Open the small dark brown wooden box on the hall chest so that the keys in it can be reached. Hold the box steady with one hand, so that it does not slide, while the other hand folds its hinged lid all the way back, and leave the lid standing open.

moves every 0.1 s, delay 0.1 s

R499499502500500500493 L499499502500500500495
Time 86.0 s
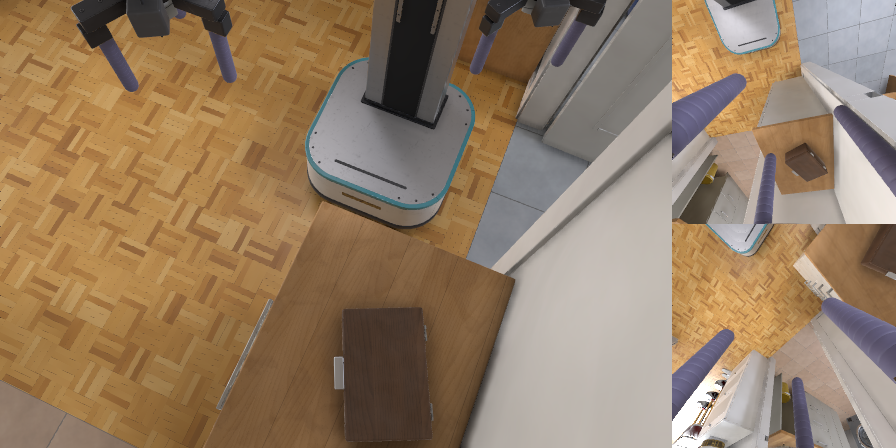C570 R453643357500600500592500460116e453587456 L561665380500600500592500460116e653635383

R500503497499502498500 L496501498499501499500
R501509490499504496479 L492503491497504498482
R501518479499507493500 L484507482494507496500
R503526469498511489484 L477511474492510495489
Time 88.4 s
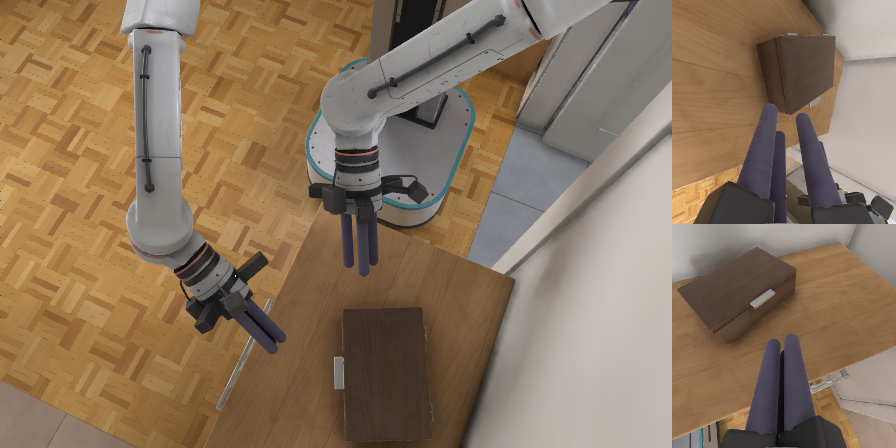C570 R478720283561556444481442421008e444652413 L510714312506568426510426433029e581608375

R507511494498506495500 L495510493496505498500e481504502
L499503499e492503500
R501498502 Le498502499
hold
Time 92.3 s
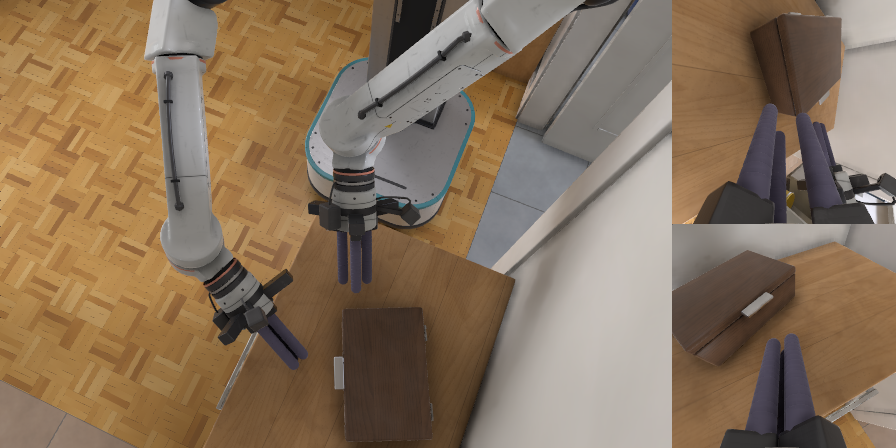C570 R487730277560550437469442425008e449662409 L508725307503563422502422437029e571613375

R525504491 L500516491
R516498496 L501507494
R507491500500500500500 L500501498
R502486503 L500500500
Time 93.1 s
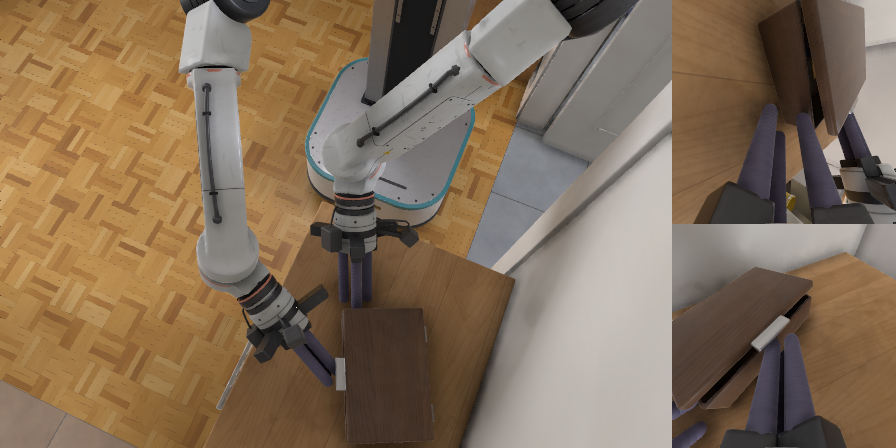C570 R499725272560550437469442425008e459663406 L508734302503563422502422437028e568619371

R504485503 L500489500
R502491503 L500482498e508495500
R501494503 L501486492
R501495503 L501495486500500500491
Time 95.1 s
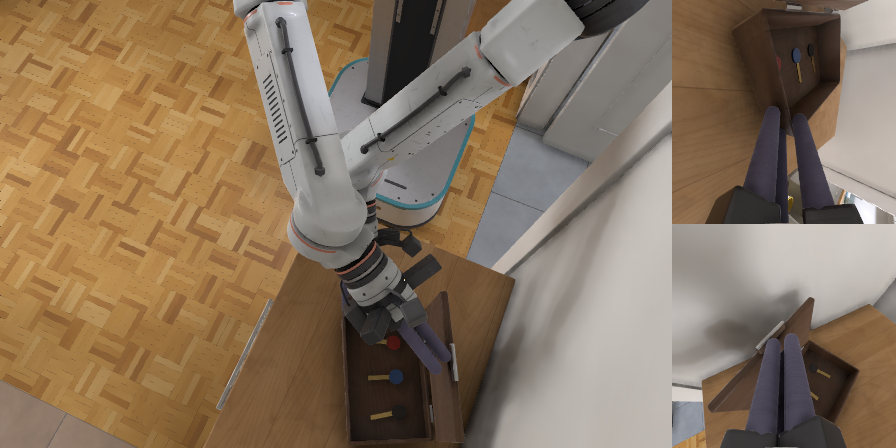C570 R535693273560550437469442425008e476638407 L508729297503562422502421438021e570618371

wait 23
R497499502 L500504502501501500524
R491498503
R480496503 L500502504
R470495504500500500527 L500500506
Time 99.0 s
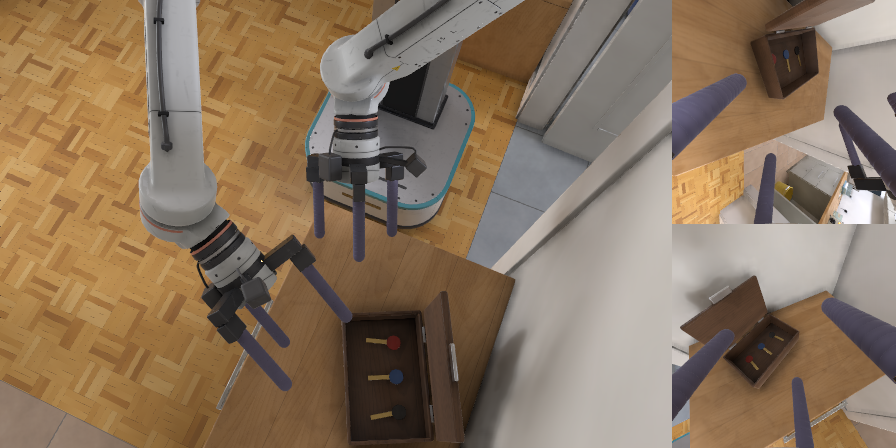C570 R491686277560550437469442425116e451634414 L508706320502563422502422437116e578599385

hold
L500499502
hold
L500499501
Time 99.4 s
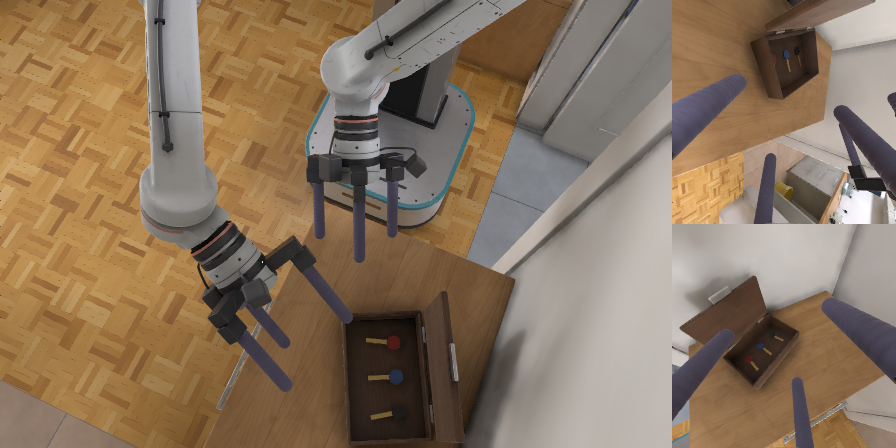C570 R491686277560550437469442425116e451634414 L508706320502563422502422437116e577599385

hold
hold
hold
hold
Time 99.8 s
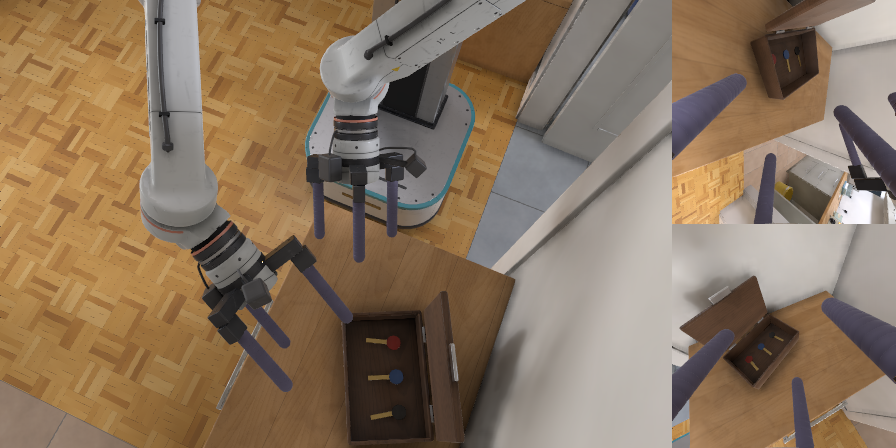C570 R491686277560550437469442425116e451634414 L508706319502563422502422437116e577599385

hold
hold
hold
hold
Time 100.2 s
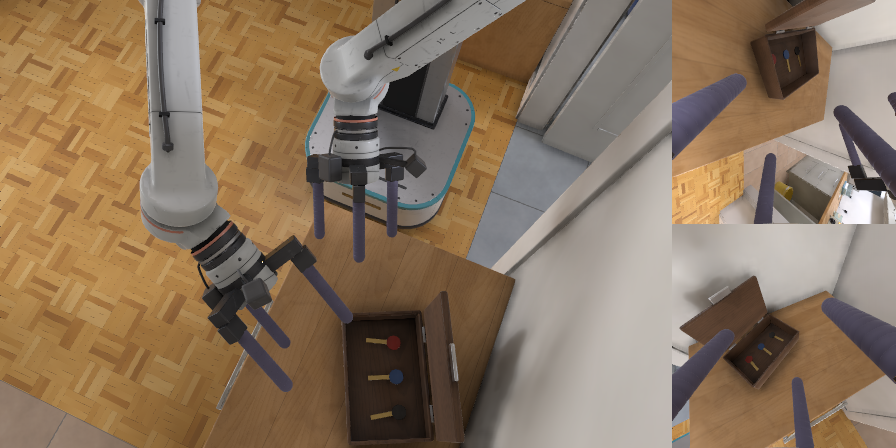C570 R491686277560550437469442425116e451634414 L508706319502563422502422437116e577599385

done
